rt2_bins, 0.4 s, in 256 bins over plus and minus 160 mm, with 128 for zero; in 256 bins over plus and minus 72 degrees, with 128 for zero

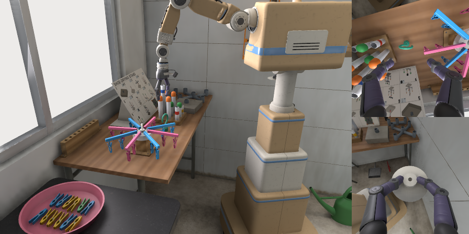R 339 -119 234, 49 58 -65, 76 -64 0, 27, tips 0 -22 146, 0 21 147. L 86 641 214, -1 3 -100, -83 55 2, 74, tips 0 46 146, 0 -45 146. Base. Camera -1266 728 648, 92 -11 -38, -12 -99 -1

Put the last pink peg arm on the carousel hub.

0 128 128 128 128 128 128 232 128 128 128 128 128 128 131 127 78 126 128 124 104 128 128 128 128 128 128 128 128 128
